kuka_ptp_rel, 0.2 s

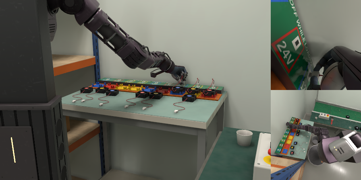R joints 19 40 -3 58 -10 -46 17, 481 -588 32, -15 -60 -79, 92 -38 11, 4, tips 14 26 90, 15 47 93, 5 38 53, -8 36 48, -18 34 43. Torso joints 731. Base. Camera -962 -442 379, 97 7 -25, 6 -100 -3

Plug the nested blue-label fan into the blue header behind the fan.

PTP_REL {A1 -0.17, A2 -0.06, A3 0.13, A4 0.09, A5 -0.09, A6 0.19, A7 0.23}
GRIP(0.0)
SET_thumb({thumb_x 0.4, thumb_y 1.5, thumb_z -1.4})
SET_index({index_x 0.0, index_y -1.5, index_z -1.5})
SET_ring({ring_x 0.0, ring_y -0.1, ring_z -1.3})
SET_little({little_x -0.1, little_y 1.1, little_z -0.2})
